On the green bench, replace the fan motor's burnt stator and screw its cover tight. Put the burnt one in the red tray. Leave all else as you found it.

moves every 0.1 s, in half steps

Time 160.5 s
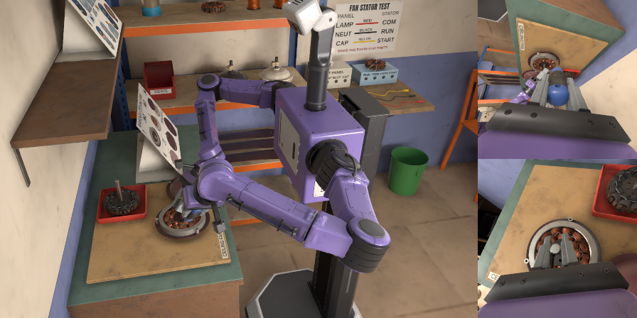C533 R447717514445573460441501581019e472652616 L470670457464581546409479465033e566646402

R502498500500500500528
hold
hold
hold
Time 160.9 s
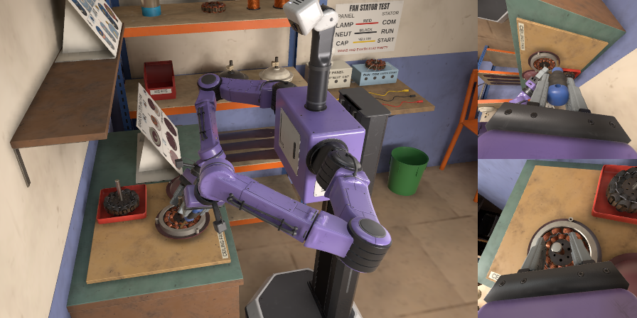C533 R447717514445573460441501581047e472651616 L470670457464581546409479465033e566646402

R500494502
R502472504
R503442506
R507416509500502500500
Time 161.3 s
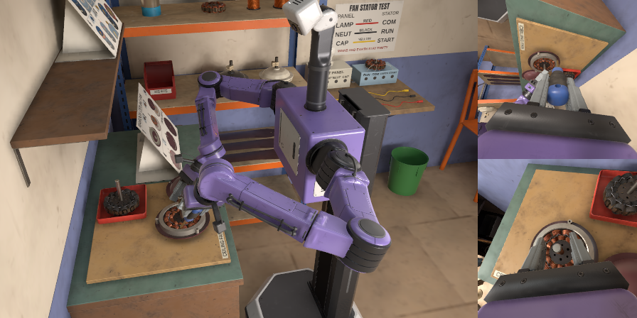C533 R448713515445573460441501581047e472649618 L470670457464581546409479465033e566646402

R510410523500508498503
R510426553502520496500
R510452579503532492503
R508480597503542492500
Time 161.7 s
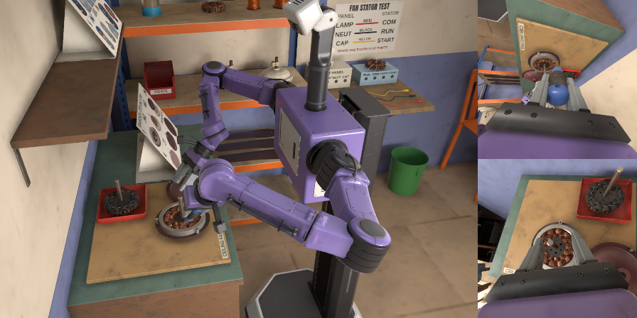C533 R450698524443575467452502588053e475641623 L470670457464581546409479465033e566646402

R506498601503544490504
R506508603505546490500
R508508603505546490503
R508506603505546490500
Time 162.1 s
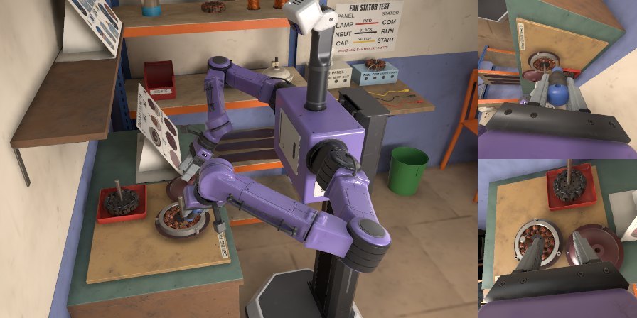C533 R451699540440578482474502597060e480639632 L470670457464581546409479465033e566646402

R509508605505546490504
R509510605505546490500
R510522599505544492500
R509546585505538492500
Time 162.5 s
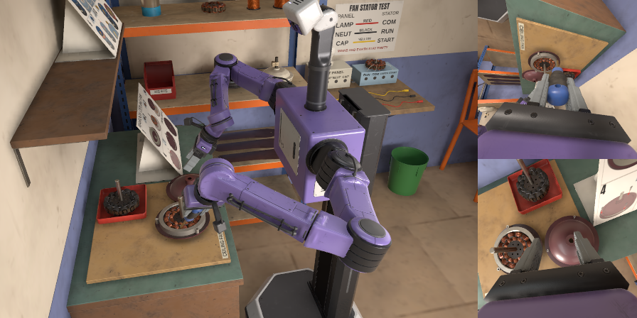C533 R453700558442582500501501600064e486639641 L470670457464581546409479465033e566646402

R507564565502528494500
R505572537502516496500
R501556514
R502534502
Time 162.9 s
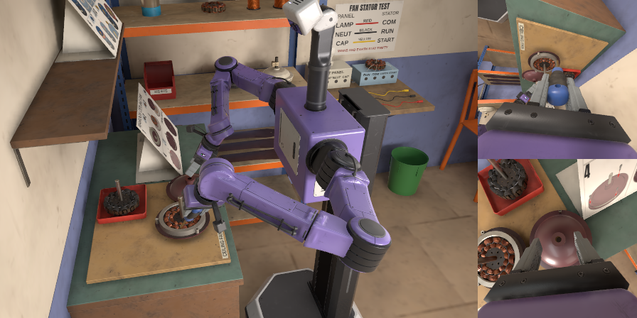C533 R454713566445583508514500599064e487643643 L470670457464581546409479465033e566646402

hold
hold
hold
hold
hold
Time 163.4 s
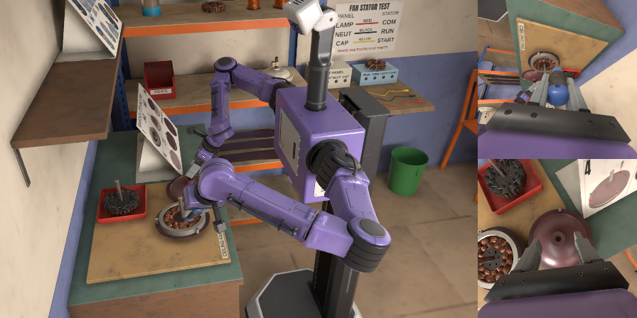C533 R454713566445583508514500599064e487644642 L470670457464581546409479465033e566646402

hold
R496498500
hold
hold
hold
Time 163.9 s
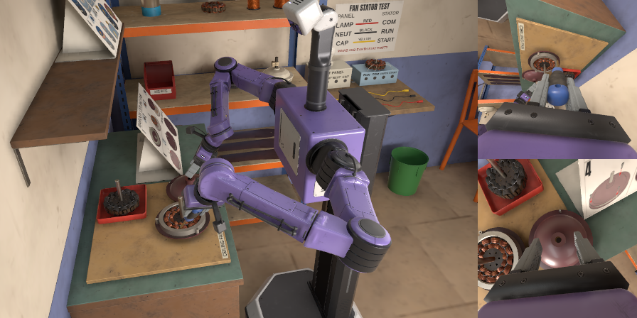C533 R453713566445583508514500599064e487644642 L470670457464581546409479465033e566646402

R496518500500502500500
R492536499
R488548499500502500500e489528489
R488548499e491528491
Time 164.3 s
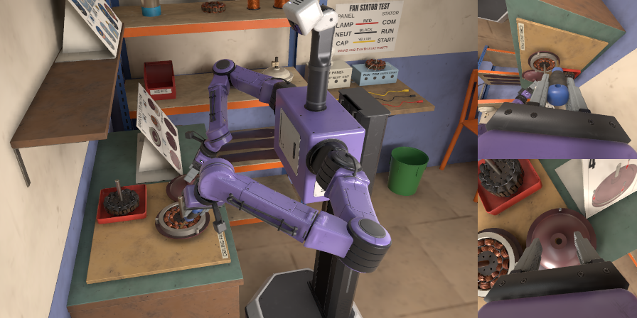C533 R452719566445583509515500599064e485646641 L470670457464581546409479465033e566646402

R490542501
R492536501
R496524502
hold
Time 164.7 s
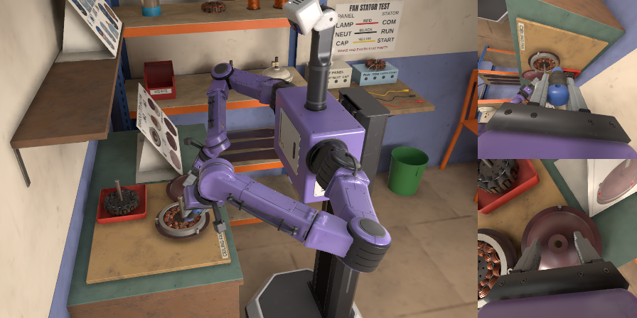C533 R450725566445583509515500599064e484650640 L470670457464581546409479465033e566646402

hold
hold
R500498500500500500460
R500498500500500500460
R500498500500500500460
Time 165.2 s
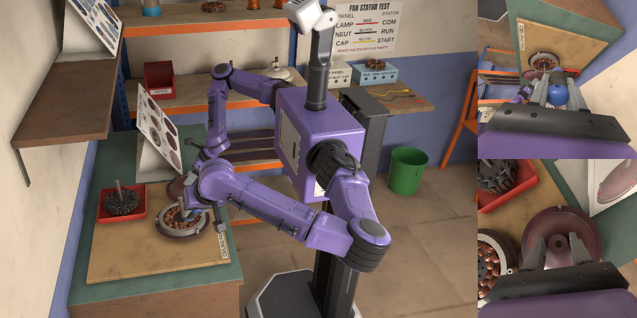C533 R450725566445583509515500599047e484650640 L470670457464581546409479465033e566646402

R500502500500500500465
hold
hold
hold
hold
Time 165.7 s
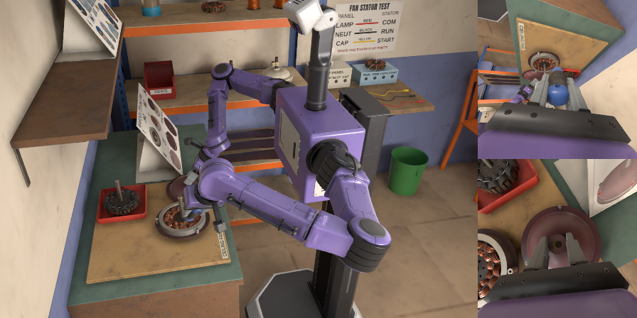C533 R450725566445583509515500599035e484650640 L470670457464581546409479465033e566646402

R500488500
R500474500
R498452498
R500438498
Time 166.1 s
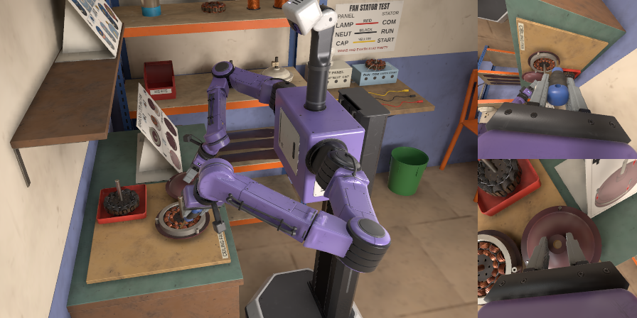C533 R450720566445583509515500599035e485648641 L470670457464581546409479465033e566646402

R501424492500498502500
R501418482500496502500
R501416466500490502500
R500416450500484500500
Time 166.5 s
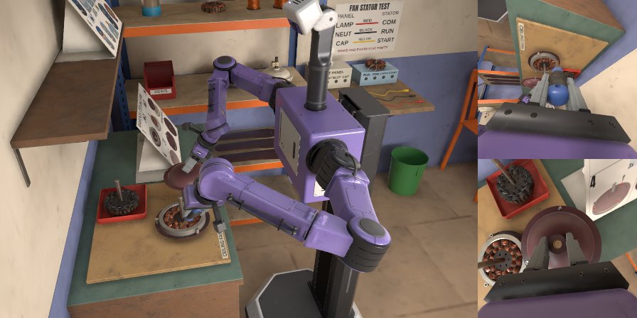C533 R450706562445583507512500599035e486642641 L470670457464581546409479465033e566646402

R499416440500478500500
R497418434500476500500
R498428424498474502500
R499444414498472502500
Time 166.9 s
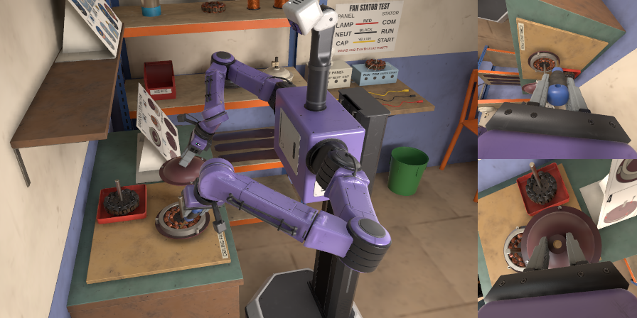C533 R450693550445583498497500600035e483636635 L470670457464581546409479465033e566646402

R500466402498470502500
R499484396500468500500
R499494392500468500500
R501498394500468500500
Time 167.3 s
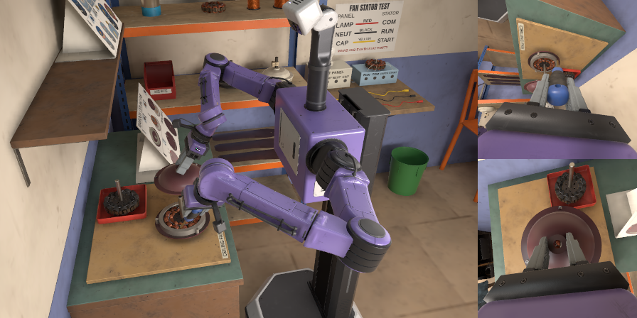C533 R449690532446583488478500598035e477633623 L470670457464581546409479465033e566646402

R502506400498468502500
R501514410498472502500
R501530438498480502500
R501538468
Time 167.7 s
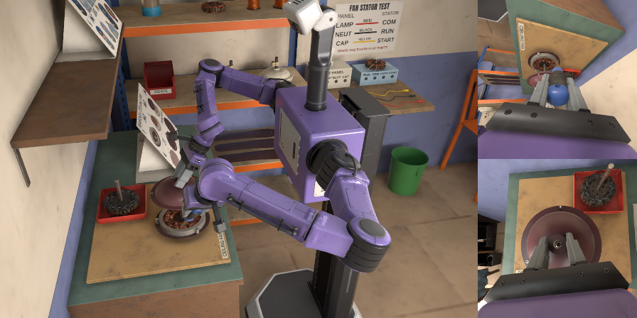C533 R449693517448583479463500593035e473635612 L470670457464581546409479465033e566646402

R501532492
R500516502
hold
hold
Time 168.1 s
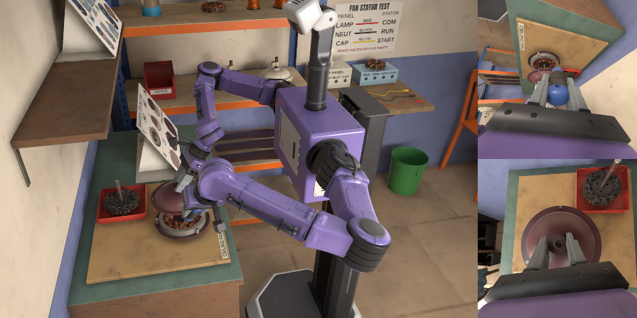C533 R449696517448583479462500593035e472637611 L470670457464581546409479465033e566646402

hold
R504512500
R506526502
R506542502e494528498
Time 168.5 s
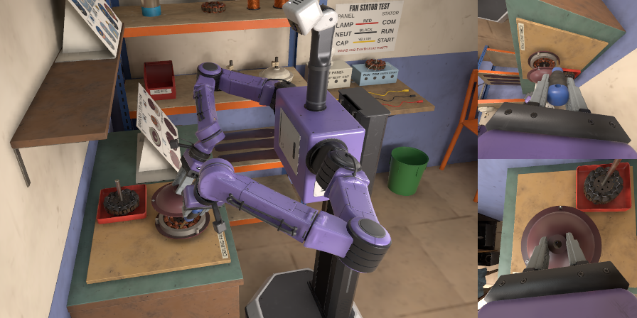C533 R450699517448583479463500593035e472638611 L470670457464581546409479465033e566646402

R502546502
R502550500
R502552500
R502552500
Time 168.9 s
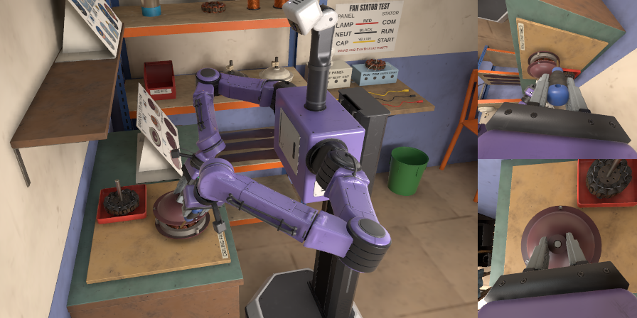C533 R450709517448583479463500593035e471643610 L470670457464581546409479465033e566646402

R502548502
R502530502
hold
hold
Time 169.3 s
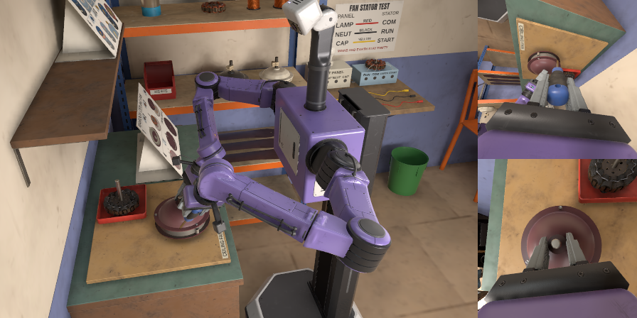C533 R450714517448583479463500593035e470646609 L470670457464581546409479465033e566646402

hold
R502498500500498500500
R502502500
R502506502
R502508502
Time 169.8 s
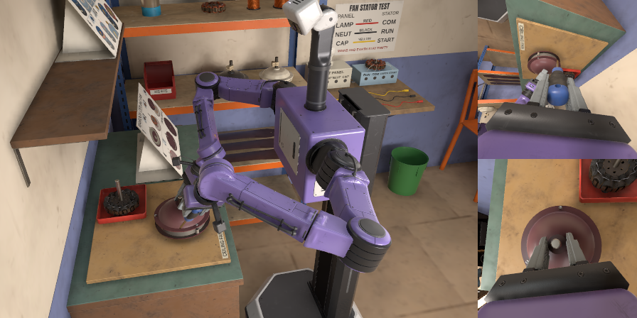C533 R450715517448583478462500592035e470647609 L470670457464581546409479465033e566646402

R502506502
hold
hold
hold
R504508502
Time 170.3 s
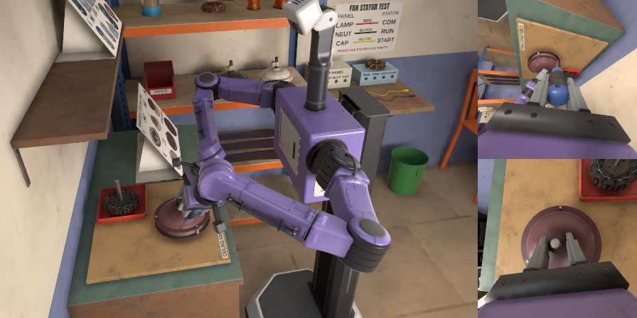C533 R450716517448583478462500592035e470647609 L470670457464581546409479465033e566646402

R504514502
R504514502
hold
hold
R502498500500500500500
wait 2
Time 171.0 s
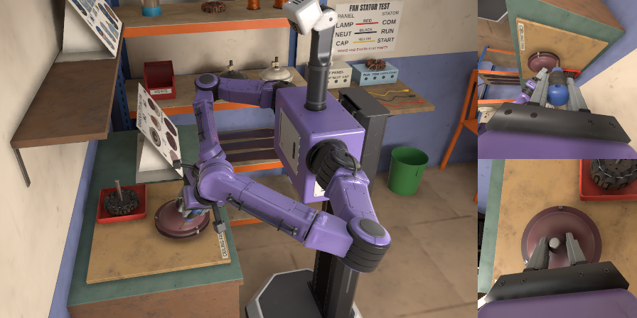C533 R450717517448583478462500592035e470648609 L470670457464581546409479465033e566646402

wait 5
R502498500500500500531
hold
R502496500 L500500498
R504478502
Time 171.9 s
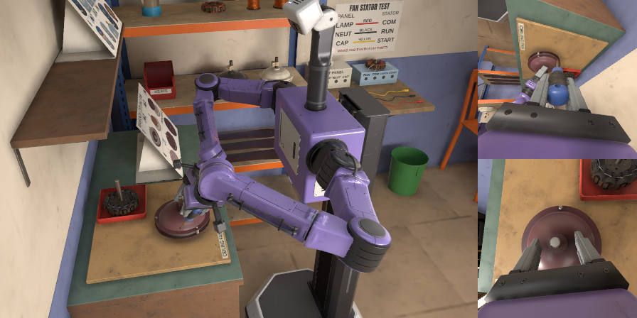C533 R450717517448583478462500592066e470648609 L470670457464581546409479465033e566646402

R506452504
R509422509
R509406517500498500500 L502498506
R502418548498488504500 L500500526493500493500
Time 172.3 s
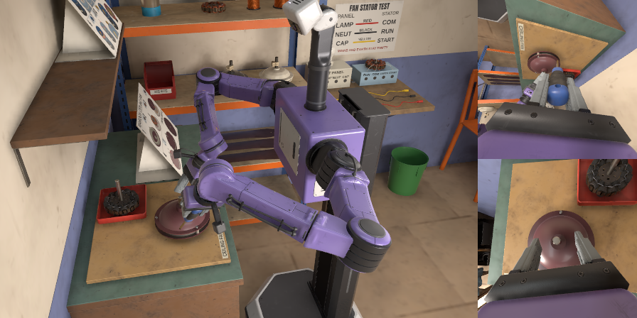C533 R451706518448583478461500592066e471642612 L470670457464581546409479465033e566646402

R493442584495476508500 L496502552485500487500
R482474617491466511500 L491504582474500478500
R477494633489462511500 L489504605468500473500
R479504637489460511500 L491504616464500471500
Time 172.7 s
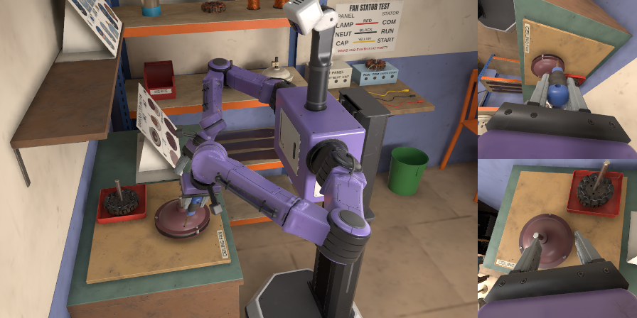C533 R449698535448578465446501584066e483643637 L469671469473590535407485468033e553639405

R481508633491462513500 L493504616462500471500
R484524619491466513500 L493506612464500471500
R486546601493470511500 L493508608466500473500
R488576567496480506500 L490520594472500478500
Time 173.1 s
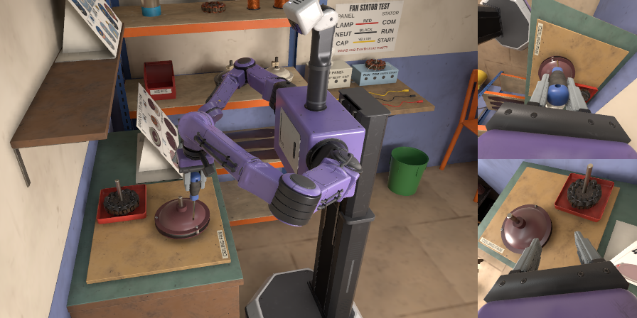C533 R447702557452572450428501570066e508651660 L468672489491599513405495470033e529626419

R493592536 L488532577477500482500
R499592510 L488542549487500489500
R502576498500500500500 L488548527
R502546498 L491548513
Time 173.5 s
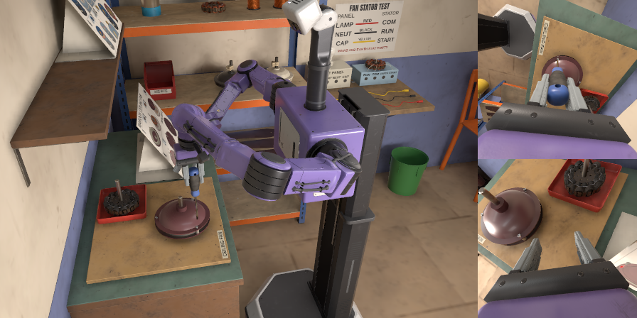C533 R446718562454571447425500566066e510654661 L466679500499600502405500470033e517624431

L493542509
L495528508
L498512504
hold
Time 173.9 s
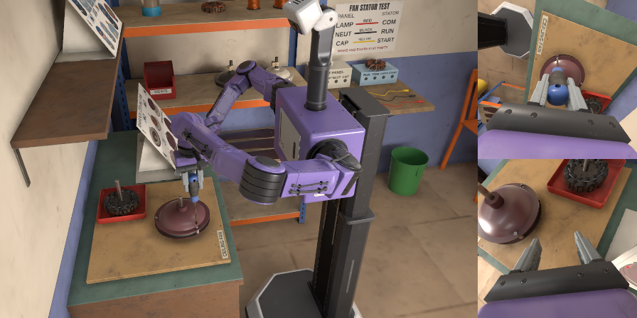C533 R446720562453571447425500567066e510654660 L465685502499600502405500470033e515626432

hold
hold
hold
L500504500
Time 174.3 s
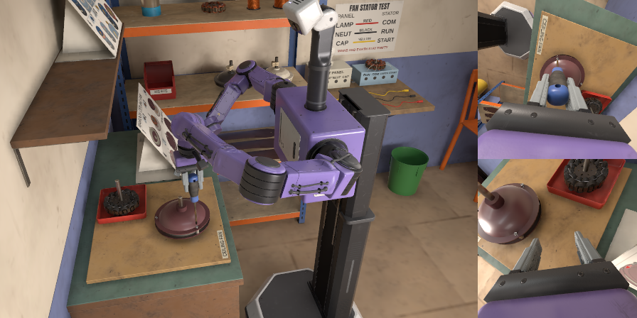C533 R446720562453571447425500567066e510654660 L465685501499600502405500470033e515627432

L500508500
L500510498
L500510500
L500510500
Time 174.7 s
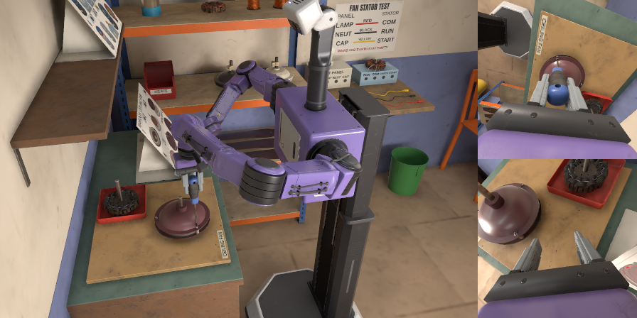C533 R446720562453571447425500567066e509654660 L465687501499600502405500470033e515627432

L502510500498508500500
L502508500500546500500
L502504500500592500500
R500500498 L500504500500626500500
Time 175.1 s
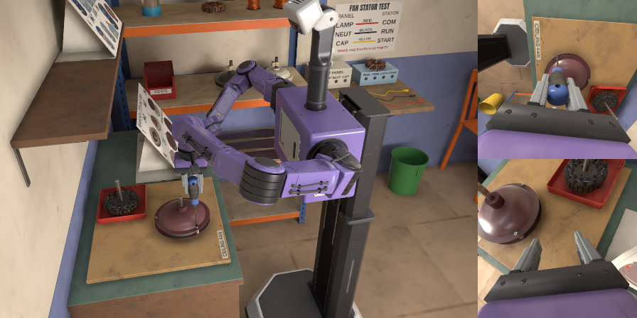C533 R446720562453571447425500567066e509654660 L465687501499600502400499493033e515627432

L500504500500638500500
L500504500500640500500
L502504498500640500500
L502504498500640500500
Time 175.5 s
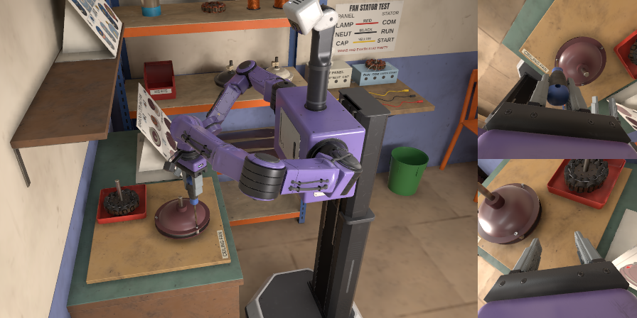C533 R446720561453571447425500567066e509654660 L465687501501600501437500577033e515625433

R500500500 L500504498502640502500
L500504498500640500500
L500504498500640500500
L500504500500640500500
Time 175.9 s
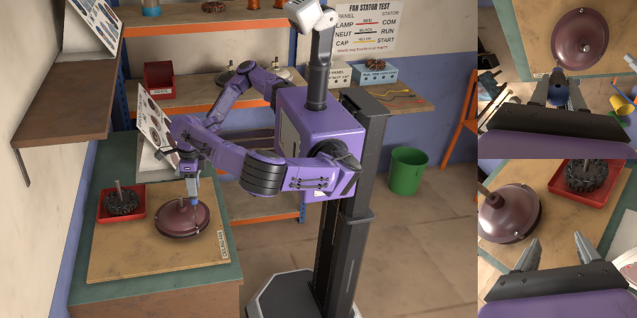C533 R446720561453571447425500567066e509654660 L465687501502600500517500599033e515623434

L500504500502640502500
L500504500502640502500
L500504498502642500500
L498504498500642500500
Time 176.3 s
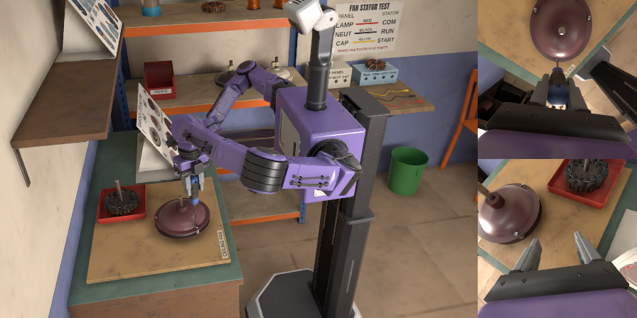C533 R446720561453571447425500567066e509654660 L465687501500600499586500551033e515622435

L498504500500640500500
L498504500500640500500
L498504500500640500500
L500504500500640500500
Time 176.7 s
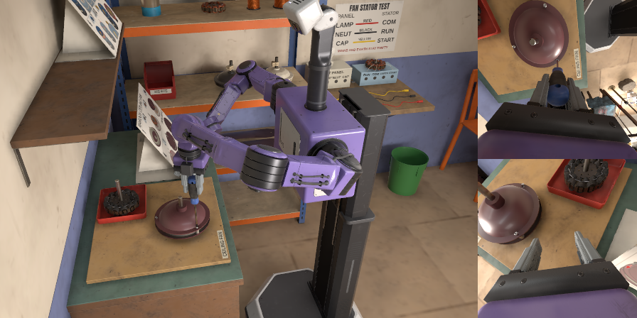C533 R446720561453571447425500567066e509654660 L465687501499600499595500469033e516621435

L500504500500640500500
L500504500500640500500
L498504500502632500500
L500498500502592500500
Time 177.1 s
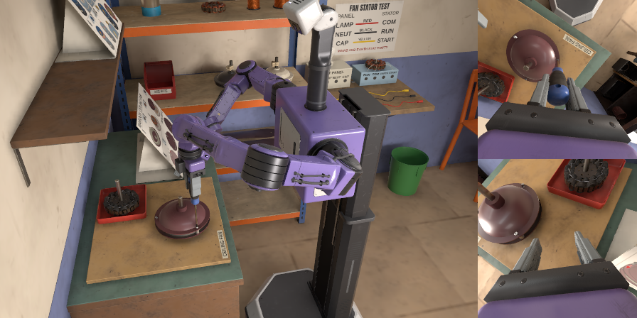C533 R446720561453571447425500567066e509654660 L465687501498600500541500409033e516620435

L500490500500540500500
L500490500500464500500
L500490500500404500500
L502496500500368500500
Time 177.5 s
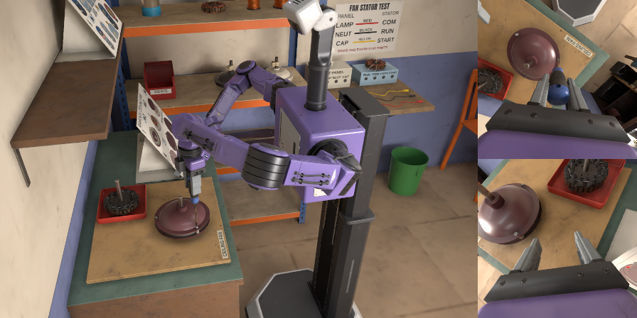C533 R446720561453571447425500567066e509654660 L465686501498600499562501422033e517619435

L502498500500358498500
L502500498500356498500
L500500500500356500500
L500500500500356500500e496512496
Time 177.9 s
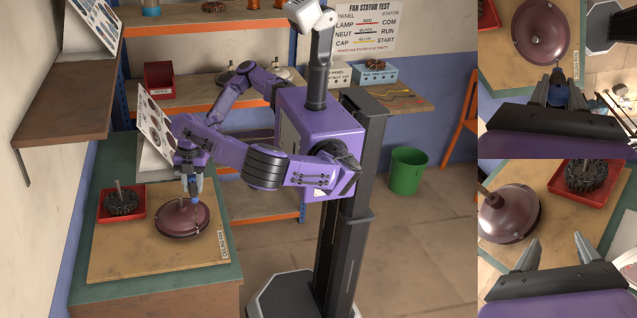C533 R446720561453571447425500567066e509654660 L465686501500600499600500499033e516620435

L502500500500354500500
L502500500500354500500
L502500500500354500500
L500498500500356500500
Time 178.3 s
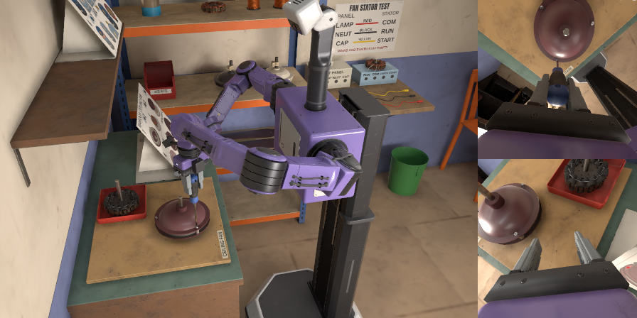C533 R446720561453571447425500567066e509654660 L465686501501600500563500578033e516622435

L500498500500354498500
L500498502500354498500
L502500502500354498500
L502500502498356500500
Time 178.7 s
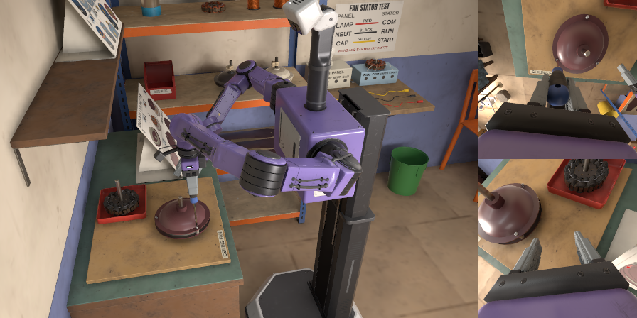C533 R446720561453571447425500567066e509654660 L465686501501600501490499599033e515623434

L502500500498356498500
L500500500498356498500
L498500500500354500500
L498500500500354500500
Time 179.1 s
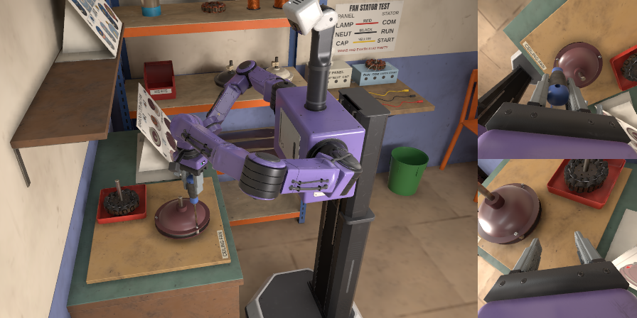C533 R446720561453571447425500567066e509654660 L465686501500600502410500545033e515624433

L500500500500358500500
L500502500500380498500
L500506500500406500500
L500510500500444500500
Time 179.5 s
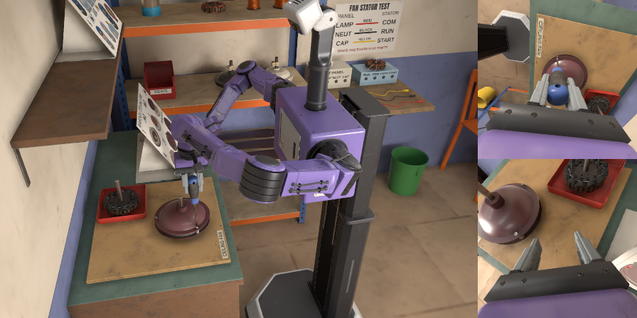C533 R446720561453571447425500567066e509654660 L465687501499600502403500476033e515626433

L500510500
hold
L500504500
hold
hold
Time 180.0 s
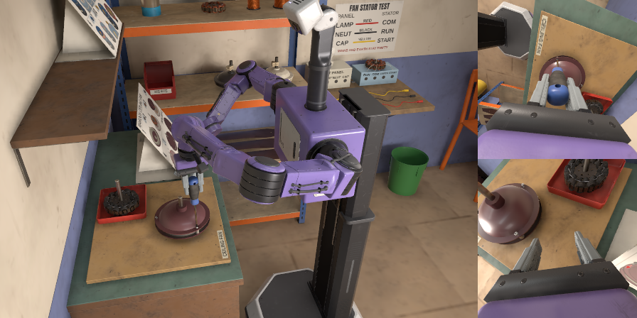C533 R446720561453571447425500567066e509654660 L465687501499600502405500470033e515627432

L500504500500548500500
L500504500500596500500
L502504500500632500500
L502504500500640500500
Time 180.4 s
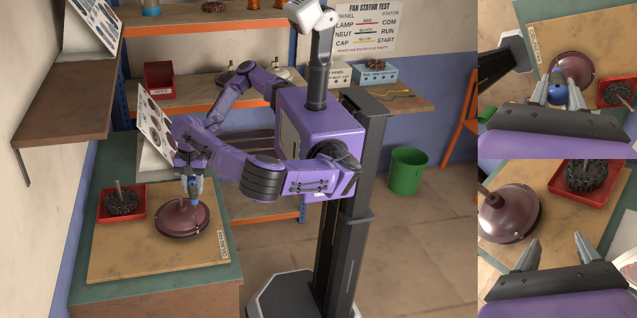C533 R446720561453571447425500567066e509654660 L465687501500600502403500524033e515626433

L502504500500642500500
L500504500502642500500
L500504500502640500500
L500504500502640500500
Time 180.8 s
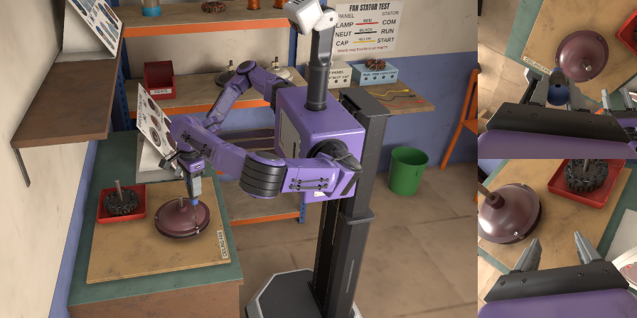C533 R446720561453571447425500567066e509654660 L465687501501600501455500589033e515624434

L502504500502640500500
L500504500502642500500
L500504500502642500500
L500504498502642500500
